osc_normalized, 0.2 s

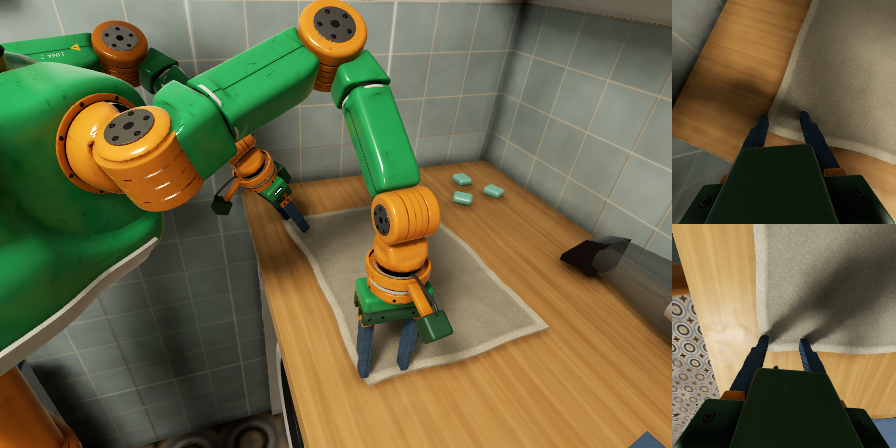R 177 -395 15, -2 -2 -100, 65 -76 0, 43. L 403 -119 17, 49 -16 -86, -33 -94 -1, 44. Camera -150 -472 457, 75 35 -56, 45 -89 4

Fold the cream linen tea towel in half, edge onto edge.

[0.015, -0.014, 0.000, 0.000, 0.000, 0.000, 0.06, -0.007, -0.019, -0.002, 0.005, -0.002, 0.000, 0.11]
